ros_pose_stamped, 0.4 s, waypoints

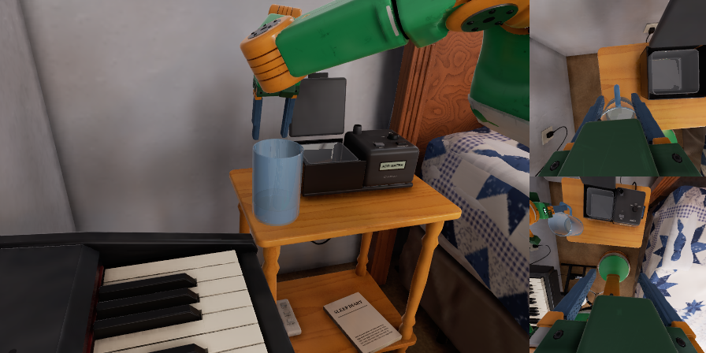R 329 -14 1005, 0 0 -100, 0 -100 0, 80. L 481 245 736, 29 -1 -96, -1 -100 0, 50. Camera -235 458 1015, 86 -24 -46, -26 -96 2
right_pose: {position: {x: 0.3289, y: -0.0135, z: 1.0052}, orientation: {x: 1.000, y: 0.000, z: 0.000, w: 0.001}}
right_gripper: {position: 0.0800}
left_pose: {position: {x: 0.4813, y: 0.2447, z: 0.7358}, orientation: {x: 0.989, y: -0.005, z: 0.148, w: 0.003}}
left_gripper: {position: 0.0500}

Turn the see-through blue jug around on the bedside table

right_pose: {position: {x: 0.3289, y: -0.0136, z: 1.0051}, orientation: {x: 1.000, y: 0.000, z: 0.000, w: 0.001}}
left_pose: {position: {x: 0.5058, y: 0.2438, z: 0.6645}, orientation: {x: 0.988, y: -0.001, z: 0.153, w: 0.001}}
